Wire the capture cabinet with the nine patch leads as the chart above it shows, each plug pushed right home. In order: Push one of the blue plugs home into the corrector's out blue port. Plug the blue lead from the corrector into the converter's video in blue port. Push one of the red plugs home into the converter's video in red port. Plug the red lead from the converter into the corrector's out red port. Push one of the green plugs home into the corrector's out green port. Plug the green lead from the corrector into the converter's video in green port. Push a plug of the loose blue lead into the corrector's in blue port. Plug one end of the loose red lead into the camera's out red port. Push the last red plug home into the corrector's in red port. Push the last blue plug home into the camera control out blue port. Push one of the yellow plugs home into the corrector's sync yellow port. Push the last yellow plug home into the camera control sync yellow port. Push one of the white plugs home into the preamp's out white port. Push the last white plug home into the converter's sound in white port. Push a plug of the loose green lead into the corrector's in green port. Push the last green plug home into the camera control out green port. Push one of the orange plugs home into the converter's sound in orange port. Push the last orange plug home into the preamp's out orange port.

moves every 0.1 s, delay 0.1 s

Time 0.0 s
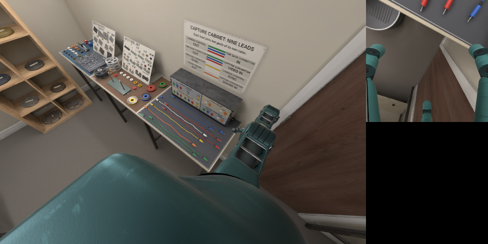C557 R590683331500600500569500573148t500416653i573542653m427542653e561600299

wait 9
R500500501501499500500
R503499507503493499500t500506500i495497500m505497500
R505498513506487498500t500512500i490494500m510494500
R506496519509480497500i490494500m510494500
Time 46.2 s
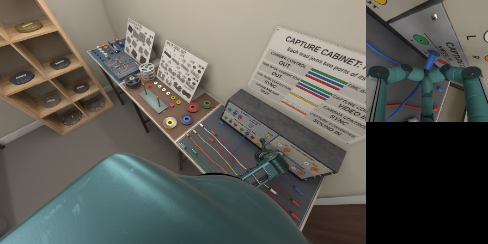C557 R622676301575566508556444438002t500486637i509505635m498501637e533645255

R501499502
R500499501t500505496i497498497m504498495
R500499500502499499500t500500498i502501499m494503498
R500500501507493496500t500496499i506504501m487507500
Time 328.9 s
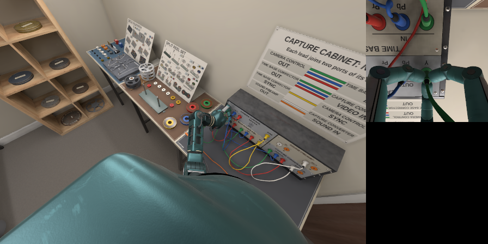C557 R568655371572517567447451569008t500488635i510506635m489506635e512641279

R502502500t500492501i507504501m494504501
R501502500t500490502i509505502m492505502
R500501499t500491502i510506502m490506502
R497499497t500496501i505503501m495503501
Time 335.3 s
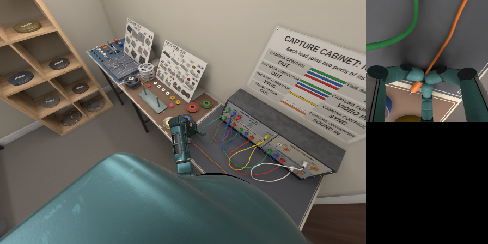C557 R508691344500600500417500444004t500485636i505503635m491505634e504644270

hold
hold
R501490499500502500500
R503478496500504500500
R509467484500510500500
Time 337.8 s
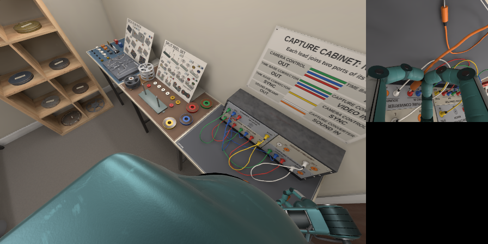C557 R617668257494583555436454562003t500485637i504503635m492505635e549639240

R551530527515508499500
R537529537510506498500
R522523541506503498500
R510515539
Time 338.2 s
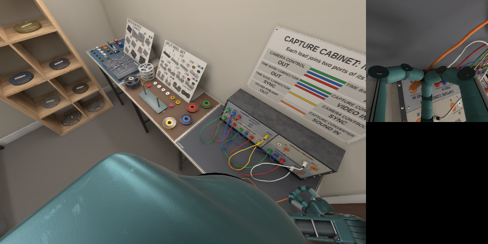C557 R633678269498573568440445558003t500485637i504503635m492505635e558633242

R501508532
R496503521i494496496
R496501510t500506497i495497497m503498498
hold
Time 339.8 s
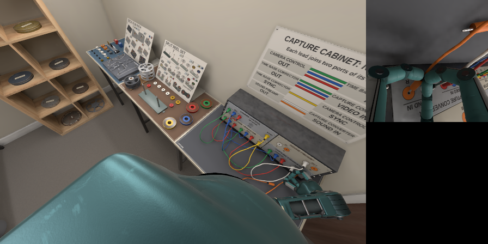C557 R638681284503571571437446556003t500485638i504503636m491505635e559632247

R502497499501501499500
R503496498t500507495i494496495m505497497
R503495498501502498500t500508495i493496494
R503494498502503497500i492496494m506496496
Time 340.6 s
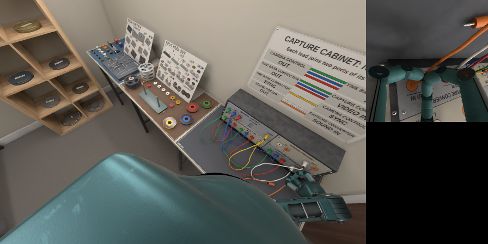C557 R639677282510568573438447558003t500485638i504503636m492505635e556635245

R506494501502502498500
R506496503
R505497504501501499500
hold
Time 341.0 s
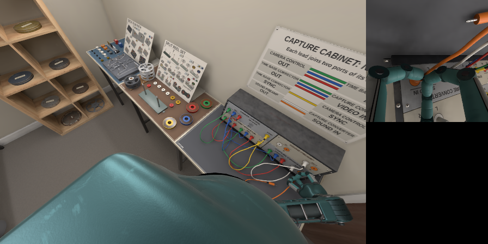C557 R640676282513566574439447559003t500485638i504502636m492505635e557635245

hold
R501499501
R500500499500500500500t500505496i498499497m502499498
R500499498t500499498i507504500m495503500
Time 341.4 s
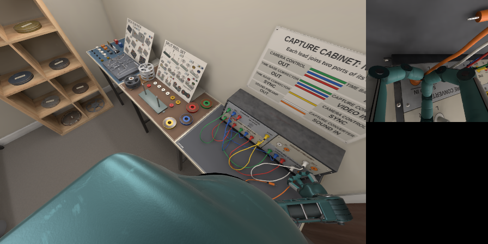C557 R640676282513566574439447559003t500485638i505503636m492505635e556635245

R499498496t500494499i513508500m490506501
R496494491t500493500i514508501m490506502
R493491486t500494500
R490489481t500498500i505503501
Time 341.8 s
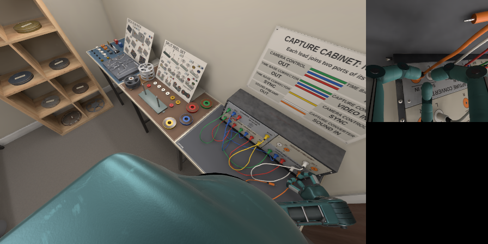C557 R639674278514566574439447559024t500479637i517510636m483510636e555636244

R488488479501501501500
R489489483505506507500
R492491490511513513500
R494491493516519519500
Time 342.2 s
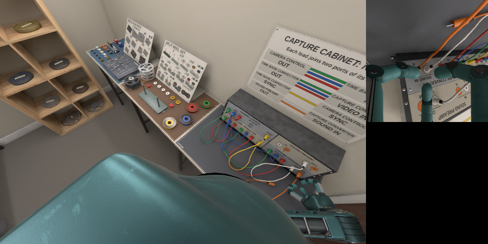C557 R635669271515561577451437560027t500478637i519511636m482511637e553637240

R493491495519523524500
R495492497521526526500
R497494500521526526500
R499496502521525526500
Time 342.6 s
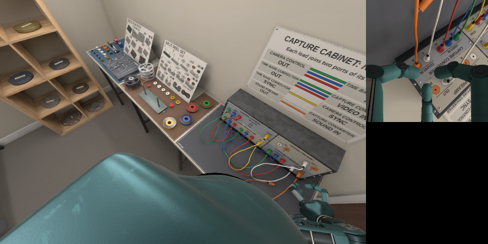C557 R633665271527544586500411545027t500478637i519511636m482511637e553637237

R501497504521526526500
R502501507521526526500
R501505509521526526500
R501509510521526525500
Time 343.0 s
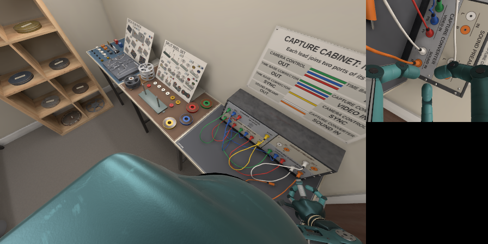C557 R633665273546531583547412507027t500478637i519511636m482511637e550638236

R502513510520525525500
R504520508520524525500
R507525506519523523500
R507520503515519519500
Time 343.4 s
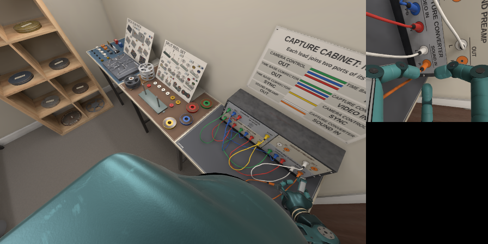C557 R636673276564528571569438462027t500478637i519511636m482511637e546641237

R505512501511514514500
R503506501506508507500
R501502500502503502500
R500500500
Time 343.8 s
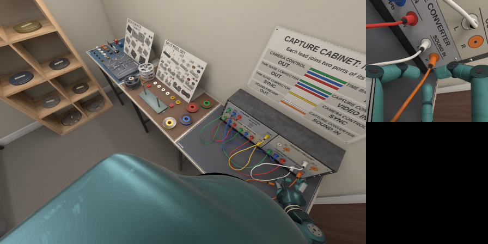C557 R638676277570529565570453446027t500478637i519511636m482511637e545641237

hold
R501500501
R507500506503500496500
R513500513506500493500t500503500i498499500m503499500
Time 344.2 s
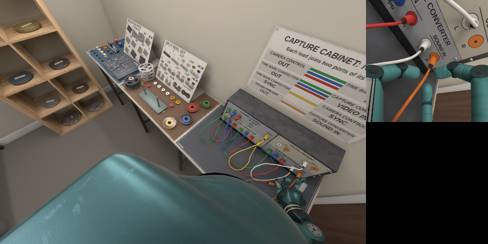C557 R639676278571526566569452445027t500478637i519511636m482511637e546641238

R515500514505500494500t500504499i497499499m503498499
R514500512504500496500t500507496i492496495m508496495
R510500509502500498500t500504500i497498500m503498500
R506500506t500502498i497498498m504498498
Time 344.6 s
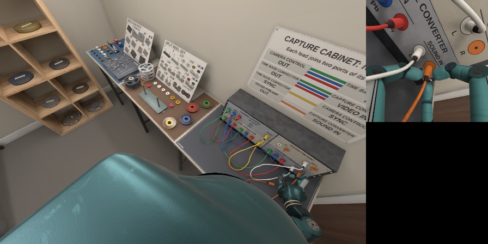C557 R645676283572517567565451442014t500484635i514508634m487508635e551638239

R503500503t500507496i491495494m509495494
Rt500514490i482489485m518489485
Rt500517488i479488482m521488481
Rt500516489
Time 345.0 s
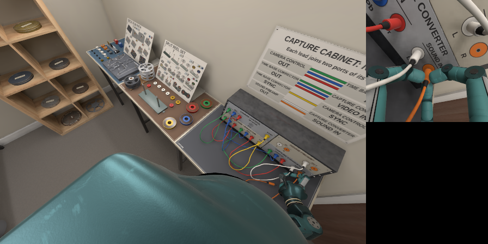C557 R646676284572517567565451442008t500487633i511506633m490506633e553637239

Ri480488483m520488482
R500502501t500516488i479488482m521488481
R501502502t500517487
R502501503i478488481
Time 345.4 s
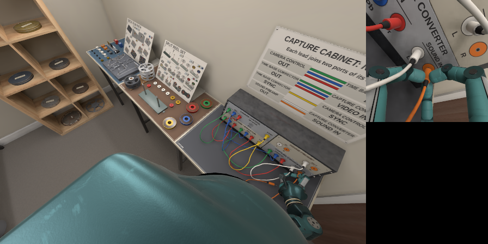C557 R646676284572517567565451442008t500488634i511506633m490506634e553637239

R504501505
R506502507
R508502508
R509502509
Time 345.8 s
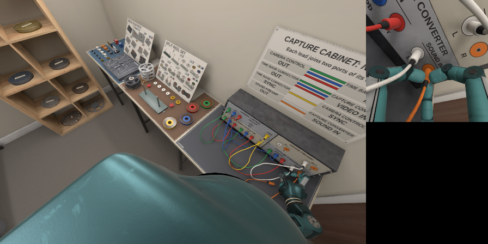C557 R647676285572517567565451442008t500488634i511506633m490506634e555636240

R510502511
R511502511
R509502509
hold
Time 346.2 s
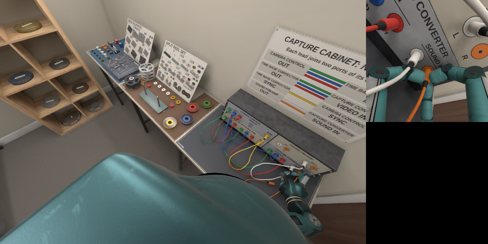C557 R648676286572517567565451442008t500488634i511506632m490506634e557635241

hold
R506502506
R503502503t500517488i479488483
R501501502t500511492i485491489m515491487
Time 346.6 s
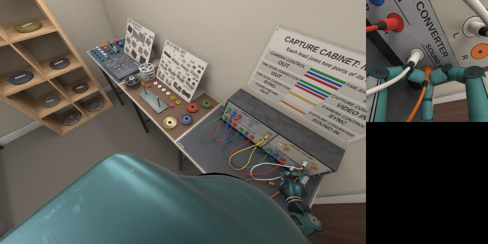C557 R647676285572517567565451442008t500488634i511506633m490506634e555636240

R500501502t500500498i497498498m503498497
R500501502t500492502i506504503m493504502
R500500501t500491503i508505504m491505503
R499500501t500491503i509505504m490506503
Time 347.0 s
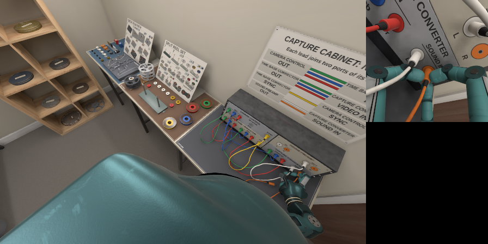C557 R646676285572518567565451442017t500482636i514508635m486508635e554636240

R498499498t500496501i505503502m494503502
R493499493499500501500t500499500i501501500m498501500
R487498487497500503500m501500500
R481497482495500505500t500501500
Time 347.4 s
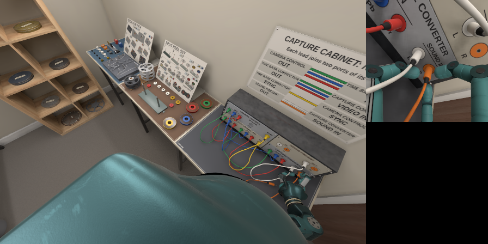C557 R643676282572521567566451443028t500478637i519511637m481511637e550638238

R479494480494500507500
R483490479496504509500
R488486479498509512500
R485485481499515518500
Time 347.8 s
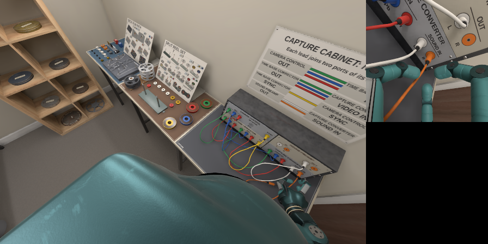C557 R636672273572535560569457442026t500479637i519511636m481511637e542643237

R478486484499521524500
R472490489499527530500
R469493494499531535500
R468498499499533537500
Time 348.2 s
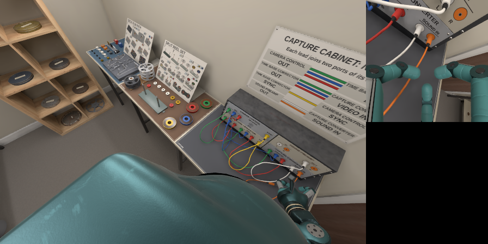C557 R623668266564571528551487415026t500479637i519511636m481511637e533646239

R470503503499533538500
R474507506499533538500
R478508507498532537500
R483508508499528532500
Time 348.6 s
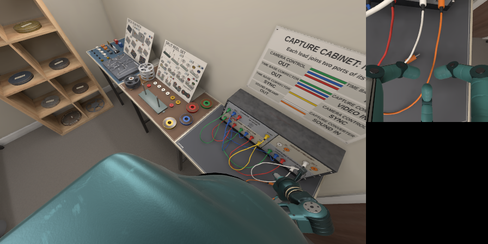C557 R612672268529595505513501401026t500479637i519511636m481511637e537644244

R487507508499523525500
R491506507499516518500
R495504505500510512500
R498502502500505506500
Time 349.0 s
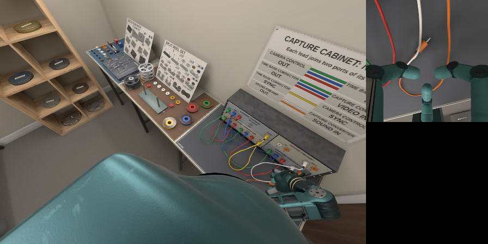C557 R607674271501600500487500401026t500479637i519511636m481511637e543642246

hold
hold
R501509497501503499500t500499500m499500500
R502519494501505500500
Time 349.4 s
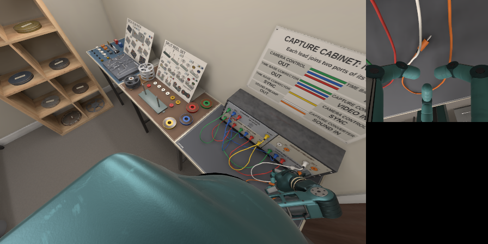C557 R607677270500600500483500401027t500478637i519511636m481511637e543642246

R501524494500504500500
R500524497
R500520500
R501515504
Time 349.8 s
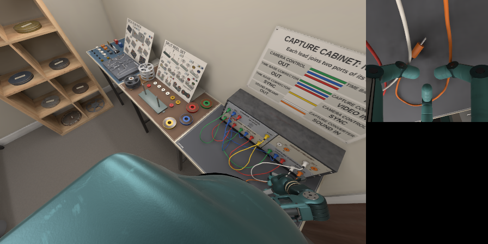C557 R607686269500600500481500402027t500478637i519511636m481511637e540643245

R503509509
R504504512
R505501514
R504500513
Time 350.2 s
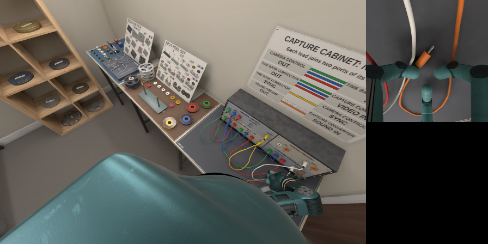C557 R609688274500600500481500402027t500478637i519511636m481511637e541643247

R503502510
R502504506
R501505502
R500506501
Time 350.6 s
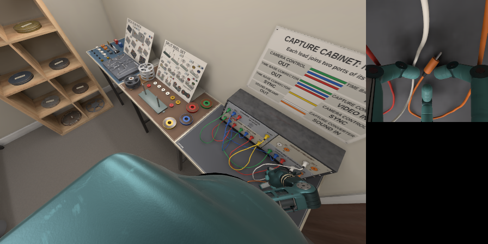C557 R610690276500600500481500402027t500478636i519511636m481511637e542642248

R500504500
hold
Rt500502501i498499500m503498500
Rt500504501i496498500m505497500
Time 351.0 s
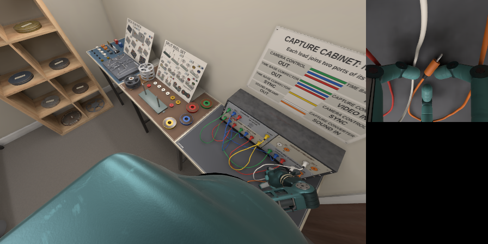C557 R610690277500600500481500402025t500479636i518510636m482510637e542642248

hold
Rt500499500i496498500m505497500
Ri496497500m505497500
Ri496498500m505497500
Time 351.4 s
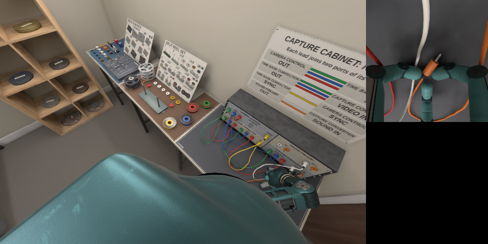C557 R610690277500600500481500402018t500480636i514508637m487508637e542642248

Ri496497500m505497500
Ri496497500m505497500
Ri496497500m505497500
Ri495497500m505497500
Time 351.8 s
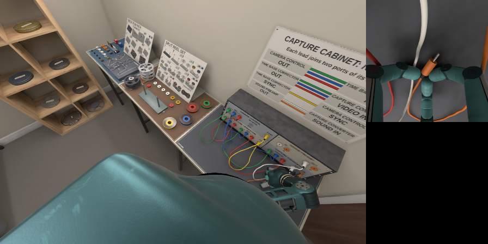C557 R610690277500600500481500402009t500479635i509505637m493504637e542642248

Ri495497500m505497499
Ri495497499m505497499
Ri494497499m506497499
Ri494496498
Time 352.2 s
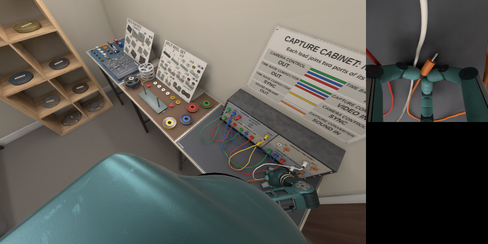C557 R610690277500600500481500402008t500479636i508505639m495503639e542642248

Ri493496498
Rt500502500i496498496m504498496
Rt500505499i493496494m507496494
Rt500504501i494497497m505497497
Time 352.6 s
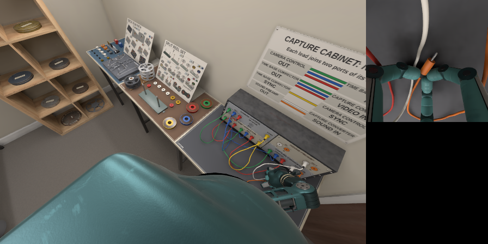C557 R610690277500600500481500402006t500482635i508505639m495503639e542642248

Rt500501501i496498497m504498497
Rt500502499i493496494m507496494
Rt500504498i491495493m509495493
R500503500i490494493
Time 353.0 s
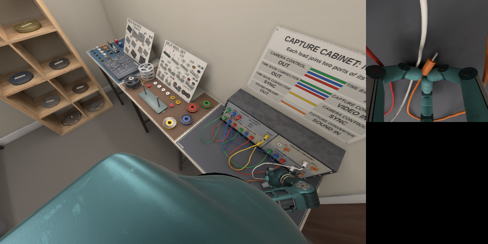C557 R610690277500600500481500402005t500483635i508505639m495503639e542642248

Rt500504498m510494492
Rt500504498i489494492
Rt500505498i488493491m511494491
Rm512493491
hold
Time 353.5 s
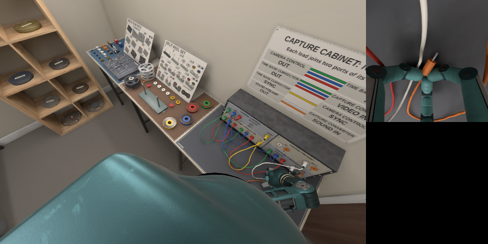C557 R610690277500600500481500402004t500484635i508505639m495503639e543642248

Rt500505497i488493491
R499497498
R500491497
R501484492499498499500
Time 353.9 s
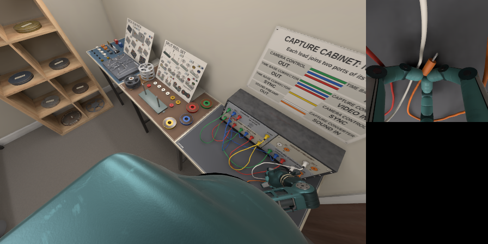C557 R610689276500600500481500402003t500484636i508504638m496502638e542642248

R502478486497495496500
R505470482492488491500
R509464480487482486500
R518462481483475482500
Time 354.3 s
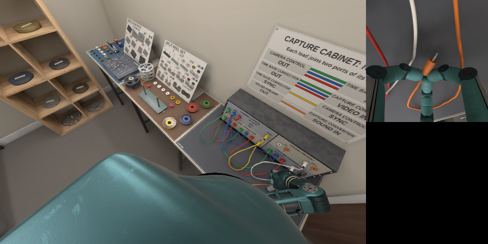C557 R613676268514599490497491400003t500484636i508504638m496502638e543642247

R527463483480470478500
R534468488479469477500
R538474494479469477500
R538482503481471478500
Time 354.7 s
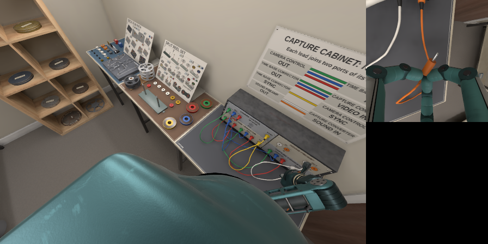C557 R625663263548585478528462412003t500484636i508504638m496502638e546640249

R536490510483474480500
R528498516486480485500
R519502520490486489500
R511502519495492494500
